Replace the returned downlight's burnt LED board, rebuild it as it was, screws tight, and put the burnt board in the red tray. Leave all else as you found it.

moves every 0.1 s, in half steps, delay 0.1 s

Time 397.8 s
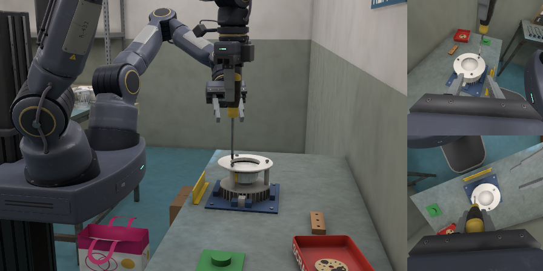C513 R514534495501600501538499592029e454461446 L515554531507557418400500491052e463491634

R498498499500482500500
R496498498
hold
hold
hold
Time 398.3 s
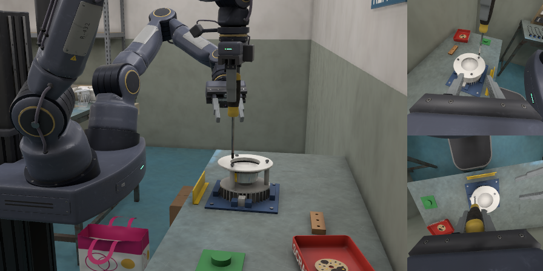C513 R514534495501600501525499597029e454462445 L515554531507557418400500491052e463491634

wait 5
R499506497500480500500
R499514497500464500500
R499518497500472500500
R498516499500498500500
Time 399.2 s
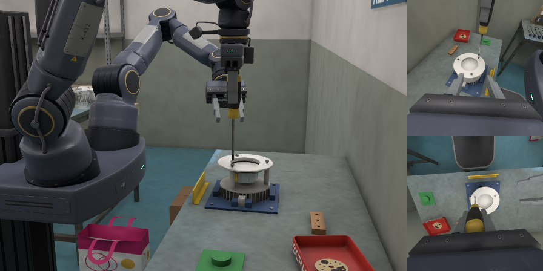C513 R515536495501600501513499599029e455463445 L515554531507557418400500491052e463491634

R498508499500548500500
R498504499501596498500
R498504499501620498500
R498502499500624500500
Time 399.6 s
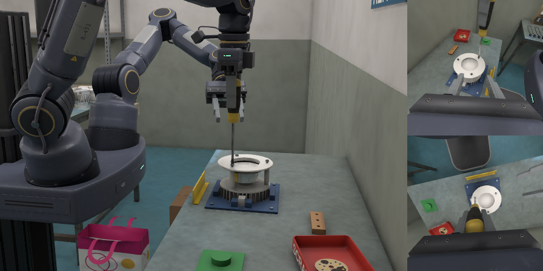C513 R515538495500600500541500591029e455462446 L515554531507557418400500491052e463491634

R498502499500626500500
R498502499501626498500
R499502497501626498500
R499502497501624498500
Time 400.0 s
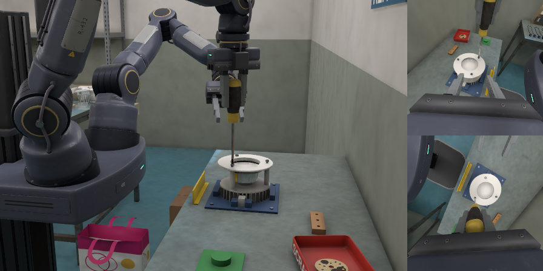C513 R514538495500600500597500525029e453459451 L515554531507557418400500491052e463491634

R499502497501624498500
R499502497501626498500
R499502497500628500500
R499502497500628500500
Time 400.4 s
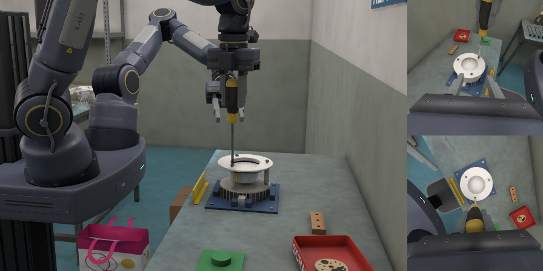C513 R514538495500600500581500442029e450458455 L515554531507557418400500491052e463491634

R498502499498628499500
R498502499499626497500
R499502497499626497500
R499502497501628498500
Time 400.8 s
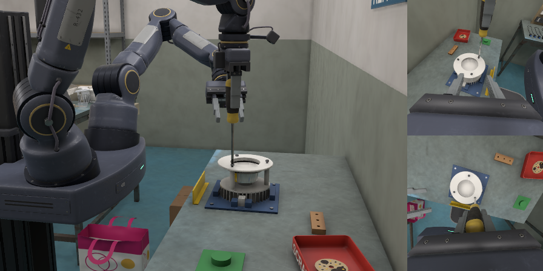C513 R514538495500600500505500400029e449456460 L515554531507557418400500491052e463491634

R499502497500628500500
R499502497500624500500
R497502497500624500500
R497502497498628499500
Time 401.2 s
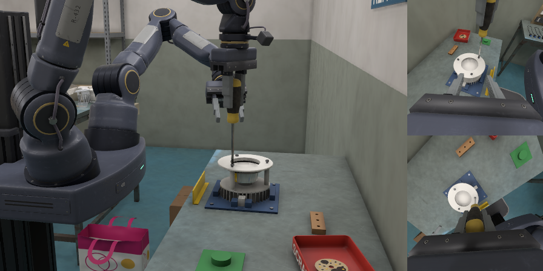C513 R515538495499600501418500442029e446455466 L515554531507557418400500491052e463491634

R496502498498626499500
R496502498498628499500
R497502497500626500500
R497502497500628500500
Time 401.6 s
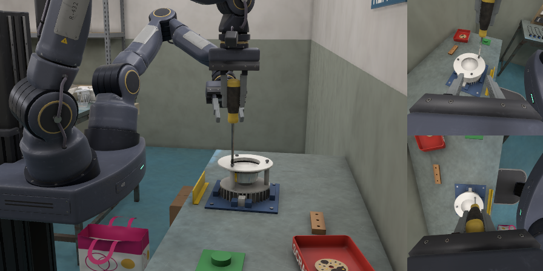C513 R515538495500600500401500516029e445454470 L515554532507557418400500491052e463491634

R499502497500626500500
R498502499500620500500e489502548
R498502499498576499500
R496502498498532499500
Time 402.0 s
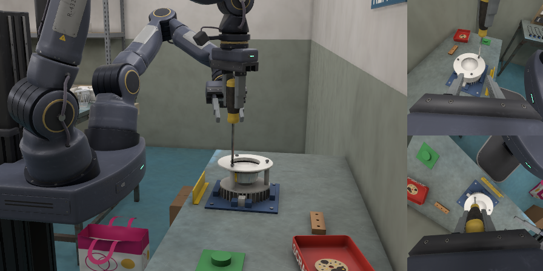C513 R515538495500600501449499586029e442454477 L515554531507557418400500491052e463491634

hold
hold
R499494497
R498488499498492499500e496500514
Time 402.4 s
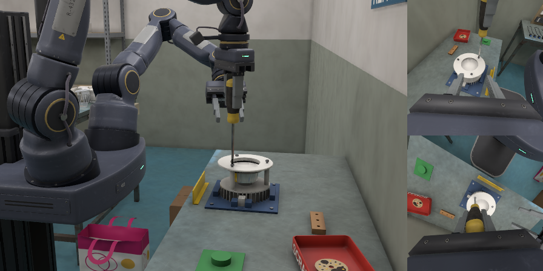C513 R515538495500600501462499592029e442454479 L515554531507557418400500491052e463491634

R498488499498450499500e497500505
R496494500500406500500e505498485
R497498497500382500500
R498498499500374500500
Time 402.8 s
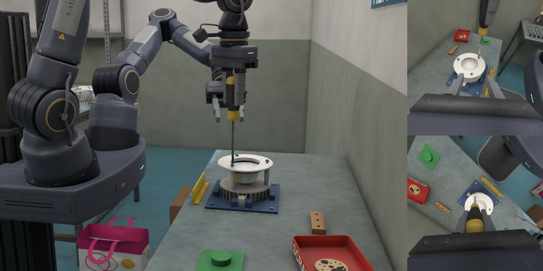C513 R515537495500600500434500575029e441454479 L515554532507557418400500491052e463491634

R498498499500374500500
R498498499500378500500
R496498498500376500500
R496498498500374500500
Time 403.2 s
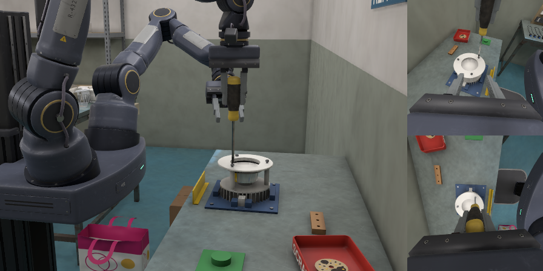C513 R515537495500600500401500484029e444454470 L515554532507557418400500491052e463491634

R496498498500376500500
R498498499500376500500
R498498499498374499500
R499498497498376499500
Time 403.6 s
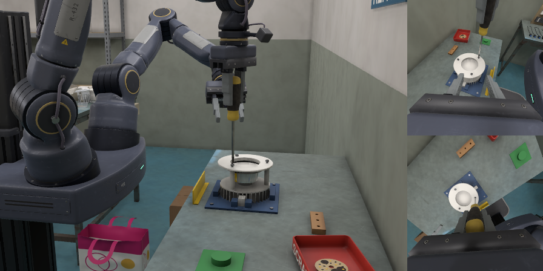C513 R515537495500600500451500413029e446455464 L515554531507557418400500491052e463491634

R496498498499374502500
R496498498499374502500
R498500499500374500500
R498500499500374500500
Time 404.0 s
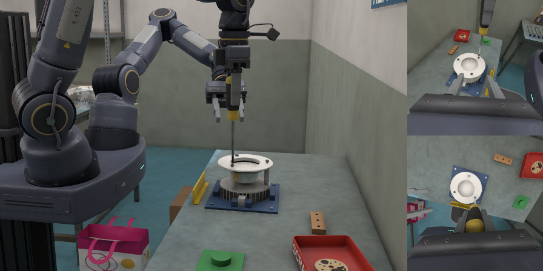C513 R515536495500600499537500407029e448456459 L515554531507557418400500491052e463491634

R496498498500374500500
R496498498500376500500
R498498499500374500500
R498498499500376500500
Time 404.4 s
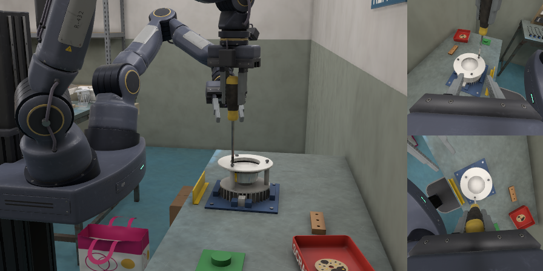C513 R515537495500600500592500461029e450457456 L515554531507557418400500491052e463491634

R498498499499376497500
R496500498499374497500
R496498498500374500500
R498498499499376502500
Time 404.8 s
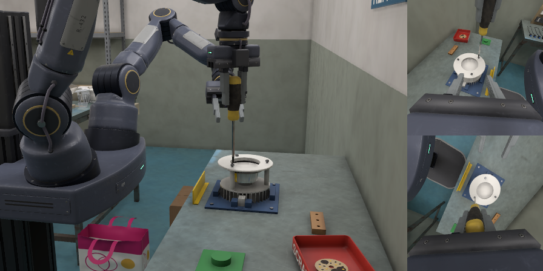C513 R515537495501600500588499548029e452459451 L515554531507557418400500491052e463491634

R500498500500376500500
R498498499500374500500
R496498498500374500500
R496500498500384500500
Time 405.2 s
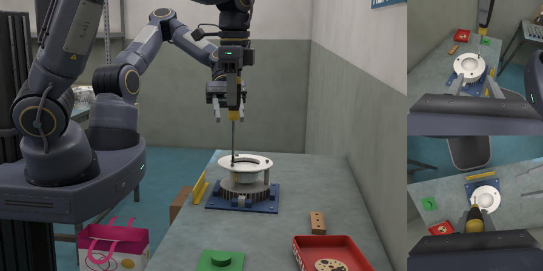C513 R515536495500600500506500600029e455462446 L515554531507557418400500491052e463491634

R498508499500426500500
R498512499500478500500
R498510499501544498500
R496502498501594498500
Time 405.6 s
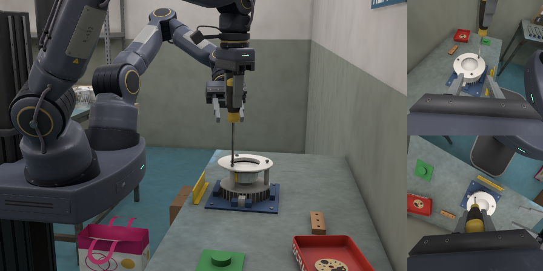C513 R515538495500600500464500593029e457464444 L515554531507557418400500491052e463491634

R498502499501622498500e483484527
R498502499500628500500
R498502499500626500500
R498502499503628499500
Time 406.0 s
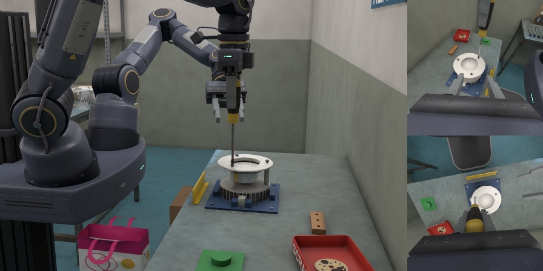C513 R515538495500600500547500588029e453460449 L515554531507557418400500491052e463491634

R498502499503630499500
R498502499501626498500
R498502499500628500500
R498502499503626499500
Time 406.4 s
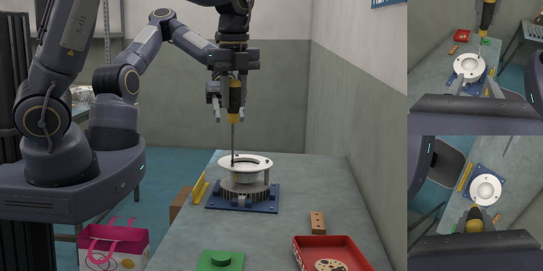C513 R514538495501600500596500527029e452459453 L515554531507557418400500491052e463491634

R499502497503628499500
R498502499501628498500
R500502500500628500500
R500502500501626498500
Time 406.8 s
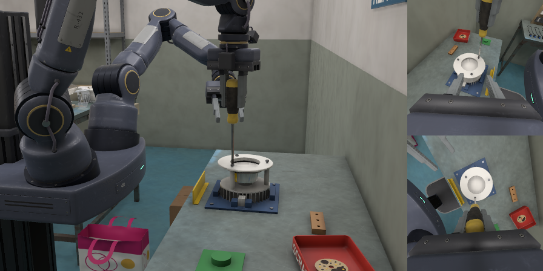C513 R514538495500600500581500442029e450457457 L515554531507557418400500491052e463491634

R499502497501628498500
R499502497501626498500
R499502497501626498500
R498502499501628498500e489492534
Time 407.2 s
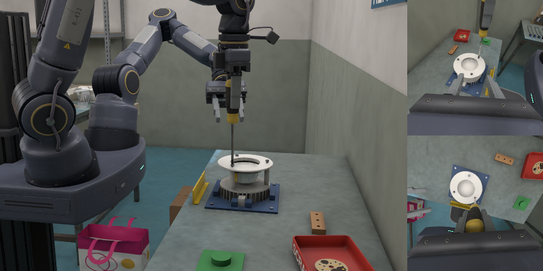C513 R515538495500600500506500400029e448456462 L515554531507557418400500491052e463491634

R498502499501626498500
R498502499500626500500
R499502497500628500500
R499502497500628500500
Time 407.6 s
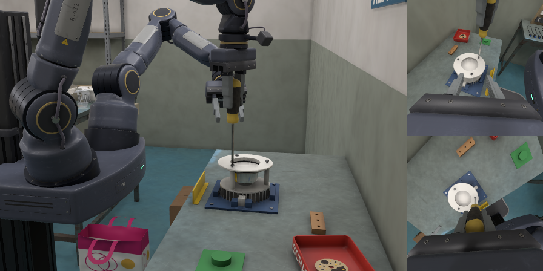C513 R515538495499600500426500433029e446454468 L515554532507557418400500491052e463491634

R498502499499626497500
R496502498498626499500
R497502497500628500500
R499502497500630500500
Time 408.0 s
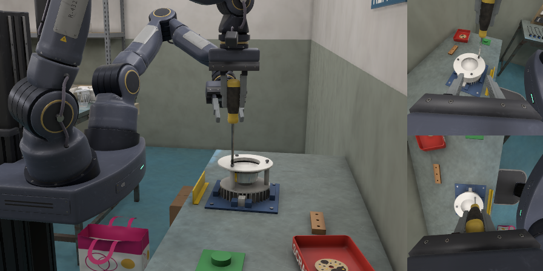C513 R515538495500600500401500515029e444454474 L515554532507557418400500491052e463491634

R498502499500628500500
R496502498498618499500e490504550
R496502498500576500500
R496502498500532500500
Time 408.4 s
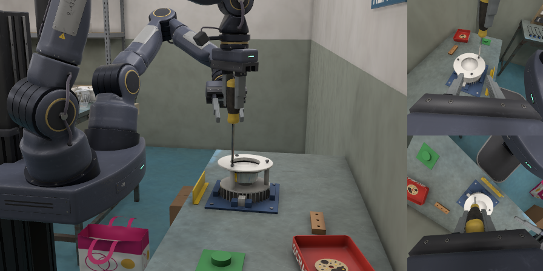C513 R515538495500600501450500586029e441454482 L515554531507557418400500491052e463491634

R499502497500506500500
hold
hold
R496494498
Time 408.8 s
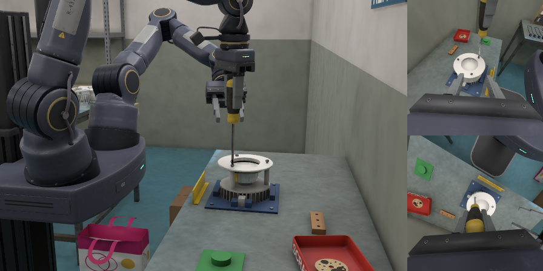C513 R515538495500600501462499592029e441454484 L515554531507557418400500491052e463491634

R496488498500492500500
R498488499500452500500
R498494499500406500500
R498498499500380500500
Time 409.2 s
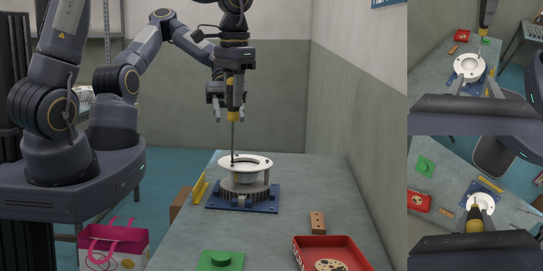C513 R515537495500600500450500587029e441454483 L515554532507557418400500491052e463491634

R497498497501374498500
R496498498500376500500
R496498498500376500500
R498498499500374500500
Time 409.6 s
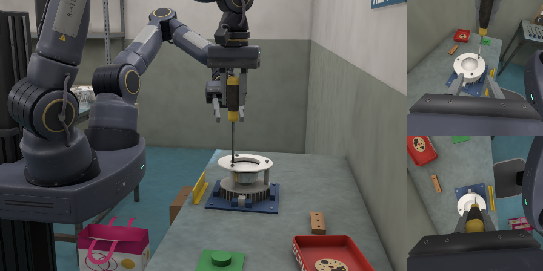C513 R515537495500600500402500518029e443454474 L515554531507557418400500491052e463491634

R499498497500374500500
R496498498500376500500
R496498498500374500500
R496498498500374500500
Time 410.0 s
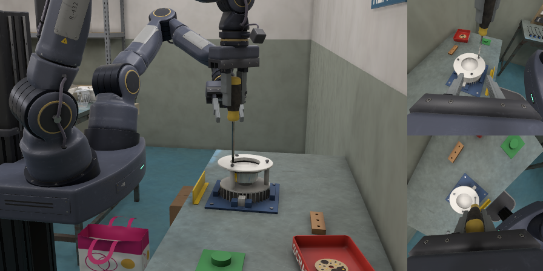C513 R515537495500600500425500434029e445454468 L515554531507557418400500491052e463491634

R498498499500376500500
R498498499500376500500
R498498499498376499500
R498500499498374499500e508506484
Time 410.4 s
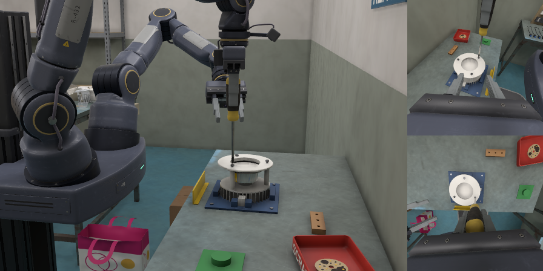C513 R515537495500600500504500400029e447455462 L515554531507557418400500491052e463491634

R498500499500376500500
R496498498500374500500
R497498497500376500500
R496498498498376499500
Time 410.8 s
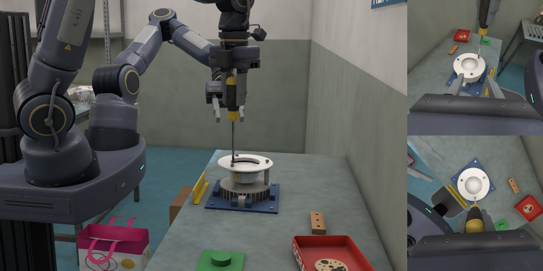C513 R515537495500600500581500442029e449456458 L515554531507557418400500491052e463491634

R498498499498374499500
R498498499500372500500
R498498499500376500500
R498498499500376500500
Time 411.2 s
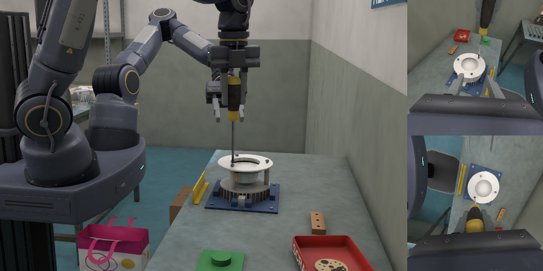C513 R515537495501600500596499527029e451458453 L515554531507557418400500491052e463491634

R498500499500376500500
R498500499500374500500
R498498499498374499500
R496498498498374499500
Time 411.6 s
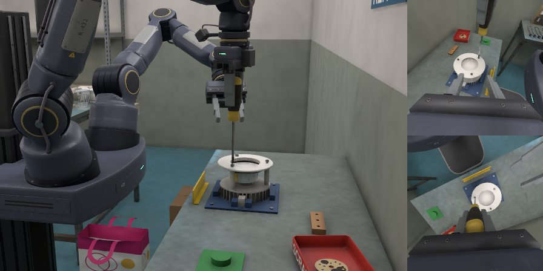C513 R515537495500600500539500592029e453460449 L515554531507557418400500491052e463491634

R496500498500384500500
R496506498500422500500
R498512499500476500500
R498510499500544500500
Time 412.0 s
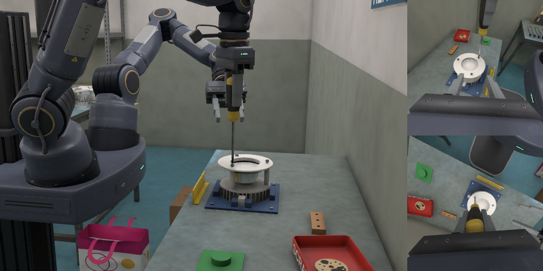C513 R515537495500600500464500593029e456463445 L515554531507557418400500491052e463491634

R498504499501596498500
R498502499501620498500
R498502499503628499500e485484528
R498502499503628499500
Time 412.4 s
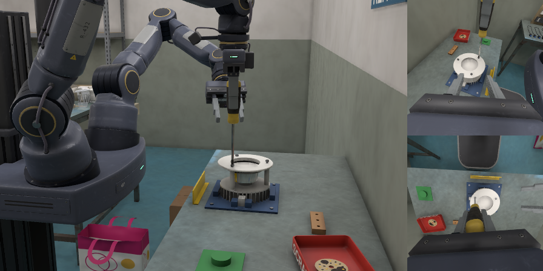C513 R515538495501600500516500599029e454461448 L515554531507557418400500491052e463491634

R498502499501628498500
R498502499501628498500 L498498499
R498502499503628499500
R498502499503628499500
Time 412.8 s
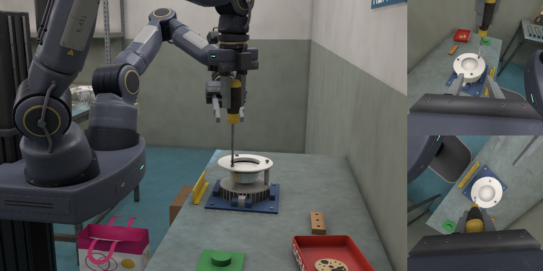C513 R515538495500600499587500548029e452459453 L515554531507557418400500491052e463491634

R500502500501630498500
R500502500501628498500
R498502499501628498500
R498502499501626498500
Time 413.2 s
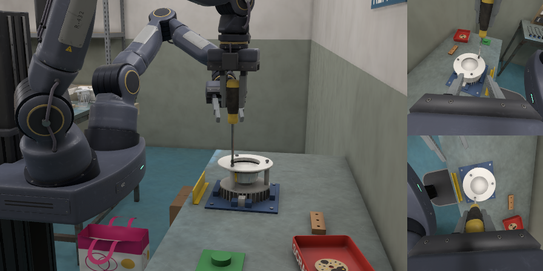C513 R515538495500600499592500461029e450457457 L515554531507557418400500491052e463491634

R499502497501628498500
R499502497501626498500
R499502497501626498500
R498502499501630498500
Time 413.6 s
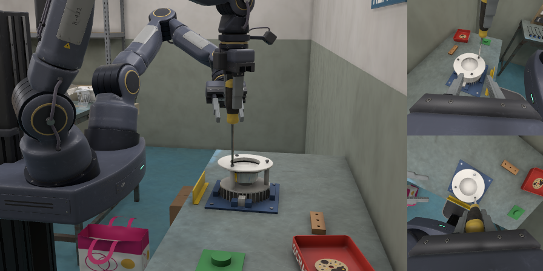C513 R514538495500600500529500404029e448456462 L515554531507557418400500491052e463491634

R498502499501628498500
R498502499501630498500
R499502497500626500500e490496537
R499502497500628500500
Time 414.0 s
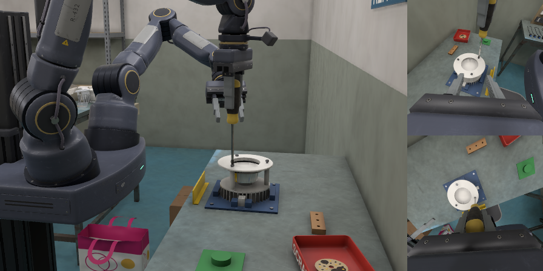C513 R514538495500600500443500418029e446455467 L515554531507557418400500491052e463491634

R498502499500626500500
R498502499499628497500
R496502498499628497500
R499502497500628500500
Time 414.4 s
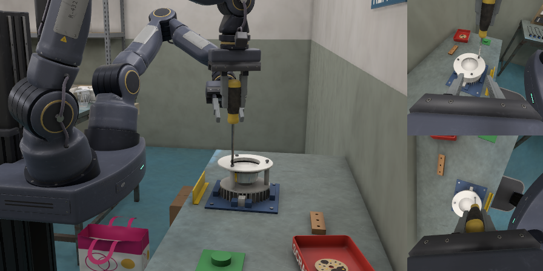C513 R515538495500600500400500494029e444454474 L515554531507557418400500491052e463491634

R499502497500630500500
R497502497500626500500
R496502498501618498500
R496502498500578500500
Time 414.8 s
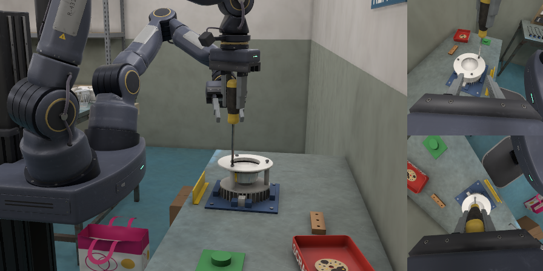C513 R515538495500600501433500574029e442454482 L515554532507557418400500491052e463491634

hold
R498502499500508500500
hold
hold
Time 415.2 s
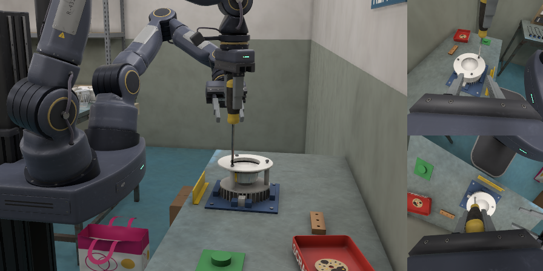C513 R515538495500600500462500592029e441455485 L515554532507557418400500491052e463491634

R496496498
R496488498500492500500
R498488499500450500500
R498492499500404500500
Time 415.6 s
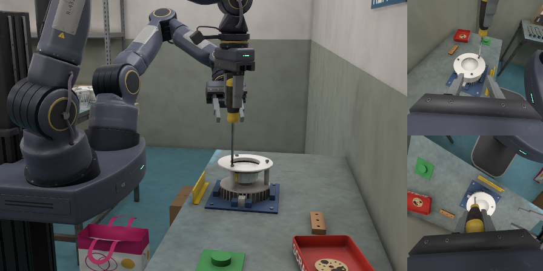C513 R515537495500600500457500590029e440454485 L515554531507557418400500491052e463491634

R497498497500382500500
R497498497500376500500
R498498499500376500500
R498498499500374500500
